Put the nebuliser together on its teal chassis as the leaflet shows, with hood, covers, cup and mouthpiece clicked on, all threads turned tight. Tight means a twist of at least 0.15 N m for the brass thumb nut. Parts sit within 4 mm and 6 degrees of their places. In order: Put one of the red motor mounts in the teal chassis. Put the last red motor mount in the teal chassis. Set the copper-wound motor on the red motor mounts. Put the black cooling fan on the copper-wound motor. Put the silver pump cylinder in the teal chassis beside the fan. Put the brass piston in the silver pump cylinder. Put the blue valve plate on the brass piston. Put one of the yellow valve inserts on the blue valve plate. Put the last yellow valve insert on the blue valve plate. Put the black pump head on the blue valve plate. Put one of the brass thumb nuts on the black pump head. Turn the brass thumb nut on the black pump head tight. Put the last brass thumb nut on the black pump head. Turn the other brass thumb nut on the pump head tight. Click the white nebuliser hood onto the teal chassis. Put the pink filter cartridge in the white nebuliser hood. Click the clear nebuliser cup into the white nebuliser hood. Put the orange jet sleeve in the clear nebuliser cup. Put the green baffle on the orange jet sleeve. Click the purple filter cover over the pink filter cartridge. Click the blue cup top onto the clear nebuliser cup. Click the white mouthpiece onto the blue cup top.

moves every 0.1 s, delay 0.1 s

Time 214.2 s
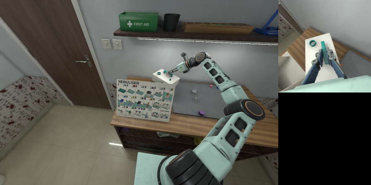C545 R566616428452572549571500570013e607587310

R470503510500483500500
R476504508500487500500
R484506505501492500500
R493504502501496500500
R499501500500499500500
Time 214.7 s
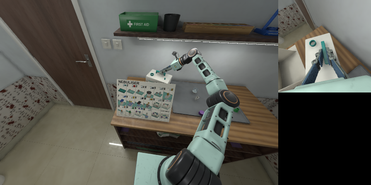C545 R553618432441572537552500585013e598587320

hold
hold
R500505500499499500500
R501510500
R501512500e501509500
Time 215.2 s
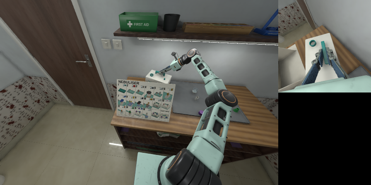C545 R553620432441572535551500586013e597588322

R501511499e502509498
R501512499e501509499
R501512500
R501512500
R501512500
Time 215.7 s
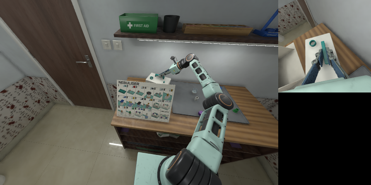C545 R553629432441572535551500586013e597595321

R500512500
R500512499499500500500
R501512499
R501510500
R501508500
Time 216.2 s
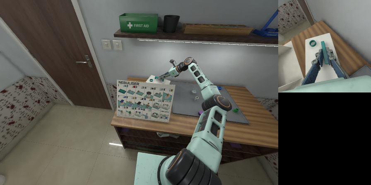C545 R554636432441573534551501586013e597597321

R500506500
R500504499
R500504499
R500503500
R500503500
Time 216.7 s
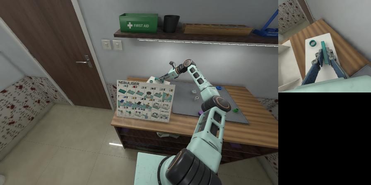C545 R554639432441573535551501586013e597598320

hold
hold
hold
hold
R500504499
R500510499
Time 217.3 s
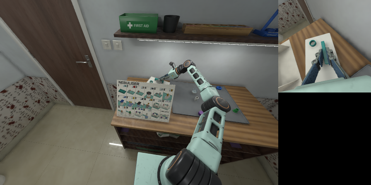C545 R554640432441573535551500586013e597599320

R500512500
R500516500e498510500
R500518500
hold
R500511500
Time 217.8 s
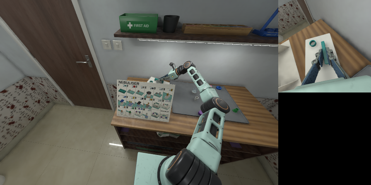C545 R554640433440571536551500586013e597601321

R500505500
R500504500
hold
hold
R500501500
R500498500
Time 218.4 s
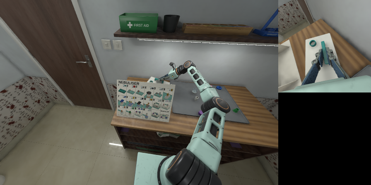C545 R554640432440572535551500586013e597600320

hold
R500497500
hold
hold
R500497500500500499511
hold
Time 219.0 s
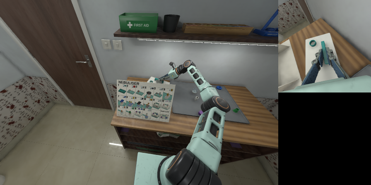C545 R554640432440573534551501586013e597599321

R500498499
hold
R500495500
R500483500
R502478502500503499500
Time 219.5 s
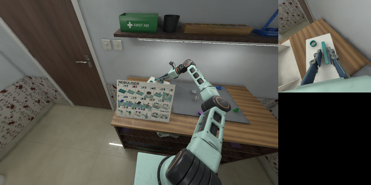C545 R554637432441573534551500586025e597597321

R506483506499509498500e504489497
R510492509498514498506e505493497
R511498511497516497500
R512502511497517497509
R512505512497518497500
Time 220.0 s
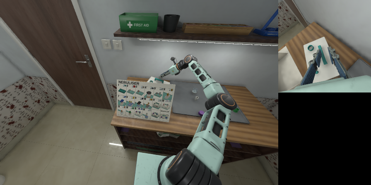C545 R558631436453577543568501573032e599590319

R513507512497519497504
R512508511497518497500
R512510511496518497504e494493505
R512511512496518497500e491495508
R512511512496518498500
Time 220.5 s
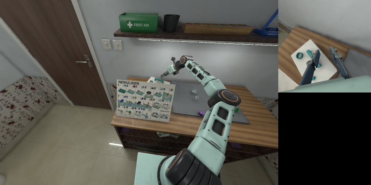C545 R565635443474582551589501545043e597585321

R512511511496518498500
R513513511496518498500
R512513511496518499500
R512514511495518499503
R512514511495518499500
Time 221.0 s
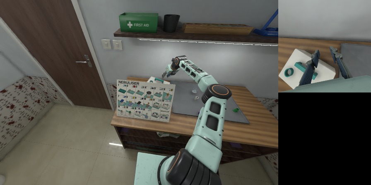C545 R572642449493587550599501512043e588583328

R511514511496517499500
R510513509497514499500
R507510505498510499500
R503504502
hold
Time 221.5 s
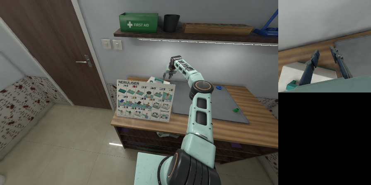C545 R577648453506590544599500486046e577584335

R500500500
hold
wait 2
B500499500
B500496500
B500493500
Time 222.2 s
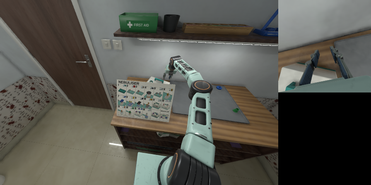C545 R577648453506590544599500486046e578584335

B500490500
B500487500
B500485500
B500482500
B500480500
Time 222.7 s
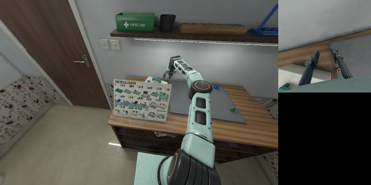C545 R577648453506590544599500486046e578584335

B500478500
B499475500
B499473500
B500471500
B500469500
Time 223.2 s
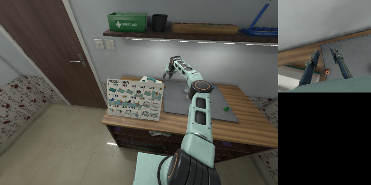C545 R577648453506589544599500486046e577584335

B500467500
B500466500
B500464500
B499464500
B499462500
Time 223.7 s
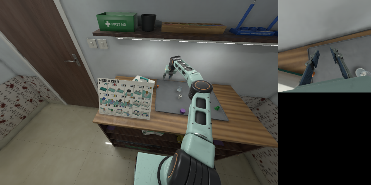C545 R577648453506590544599500486046e577584335

B500462500
B500461500
B500461499
B499461499
B499461500
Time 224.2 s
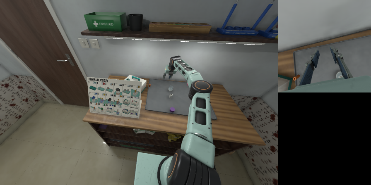C545 R577648453506590544599500486046e577584335

B500461500
B500461500
B500463500
B500465500
B500465500
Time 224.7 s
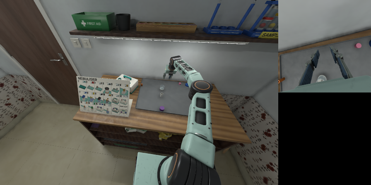C545 R577648453506589544599500486046e577584335

B499466500
B499468500
B500469500
B500471500
B500473500
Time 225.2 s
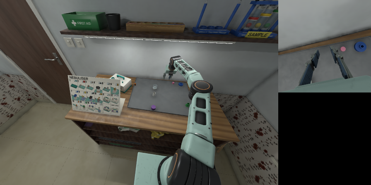C545 R577648453506590544599500486046e577585335

B500476500
B500478500
B500480500
B499482500
B499485500
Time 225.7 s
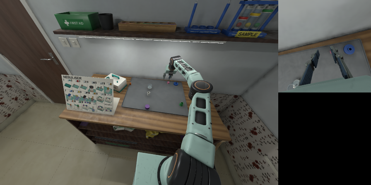C545 R577648453506590544599500486046e577585335

B500488500
B500491500
B500494500
B500496500
hold
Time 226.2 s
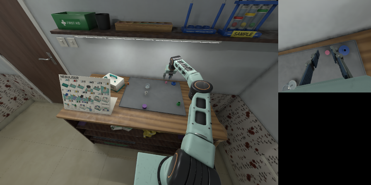C545 R577648453506589544599500486046e577584335

hold
hold
R502501500498501500500
R504503499496501500500
R502503499496501500500
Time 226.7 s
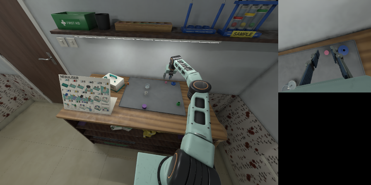C545 R578649453506591541599500486046e574585336

hold
R500499500500500500500
hold
R500501500
R500508500
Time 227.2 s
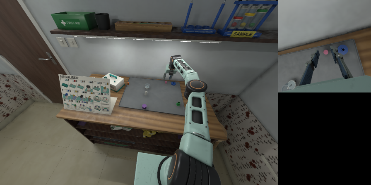C545 R578649453506591540599500485046e573585337

R501516500
R501519500
R500518500
R499515500
R500510500
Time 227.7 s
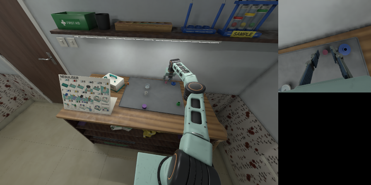C545 R578658453506591540599500485046e572590337

R500506500
R500504500
hold
hold
R500500500500500500460
R500500500500500500460
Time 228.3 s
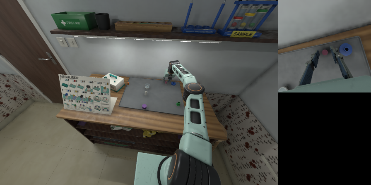C545 R578660453506591540599500485046e572591337

R500500500500500500460
R500500499500500500462
hold
hold
hold
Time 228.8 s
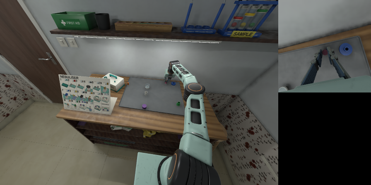C545 R578660453506591540599500485022e573590337

hold
R499489500
R497477500
R489469497500499500500
R478468494500498500500e508483496
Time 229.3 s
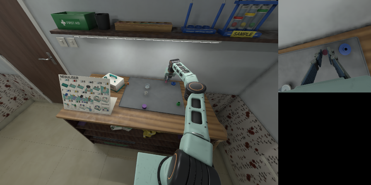C545 R577653453506591540599500485022e574585336

R467470492500498500500
R459473490500498500500
R456479489499498500500
R454481488499497501500
R453484488500497501500e495488501
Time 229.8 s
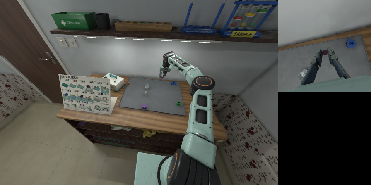C545 R557639448505591541599499489022e575575334

R454486488500497501500e493491502
R452488488e489490503
R452489488499498500500e485491504
R452490488500497500500
R452491488500497501500
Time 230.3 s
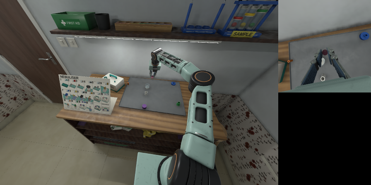C545 R530632442503591541600500494022e569569336

R452492488500497501500
R452493488499497500500e479495505
R460494490500498500500e482498505
R468496492500498501500
R482498495
